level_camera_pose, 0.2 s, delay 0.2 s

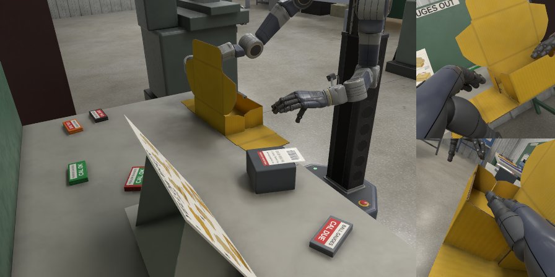R 8 572 1378, 30 91 -28, 30 -36 -88, 28, tips 55 104 74, 27 141 100, 5 154 102, -17 145 98, -40 124 82. L 247 516 1153, -62 76 20, 78 58 21, 96, tips 15 11 123, 21 -104 125, 4 -105 125, -13 -105 122, -28 -104 102. Base. Camera 1380, -3 46 89, 100 6 0
R502643595530591472530464412028t500500500i500500500m500500500r500500500l500500500 L562629538438576520578558521096t500500500i500500500m500500500r500500500l500500500 B500500500

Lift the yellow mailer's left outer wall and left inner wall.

R504647595534591475528465411029t500499500i500503497m500499501l500499502 L571645533429567521568573497096t500496502i500503501m501501500r500503500l500502501
